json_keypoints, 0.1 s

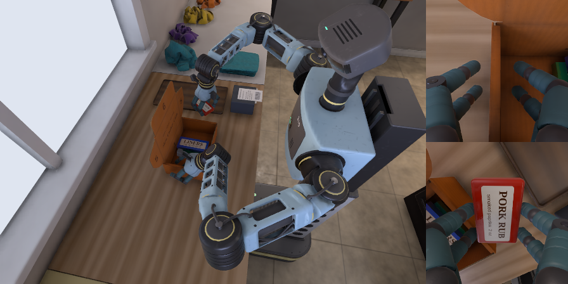R 458 -172 112, 8 -4 -100, -59 -81 -2, 49, tips 19 -32 131, 19 34 131, -19 33 131, -19 -33 131. L 507 112 45, 70 -3 -72, -4 -100 0, 40, tips 18 28 131, 19 -28 131, -19 -28 131, -19 28 131. Base. Camera 293 508 846, 11 -56 -82, -98 -18 -1
{"right": {"points": [447.7, -167.8, 231.4, 478.2, -144.2, 112.6, 437.4, -200.2, 111.2], "thumb": [18.8, -31.9, 130.8], "index": [18.6, 33.6, 130.9], "middle": [-18.6, 33.1, 131.0], "ring": [-18.6, -32.5, 130.9]}, "left": {"points": [423.1, 115.4, 130.7, 505.3, 82.3, 44.5, 507.8, 141.9, 44.6], "thumb": [18.4, 27.9, 131.0], "index": [18.6, -27.9, 131.2], "middle": [-18.6, -27.7, 131.2], "ring": [-18.6, 28.3, 131.0]}, "base": [0.0, 0.0, 0.000]}

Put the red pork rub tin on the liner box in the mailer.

{"right": {"points": [447.9, -89.7, 231.6, 469.4, -65.5, 112.8, 452.4, -117.7, 111.8], "thumb": [18.8, -19.5, 128.3], "index": [18.6, 13.4, 126.2], "middle": [-18.6, 12.9, 126.2], "ring": [-18.6, -12.4, 126.2]}, "left": {"points": [423.1, 115.9, 130.6, 505.3, 82.6, 44.5, 507.8, 142.4, 44.5], "thumb": [18.4, 28.2, 130.2], "index": [18.6, -27.9, 131.5], "middle": [-18.6, -28.0, 131.3], "ring": [-18.6, 28.5, 131.0]}}
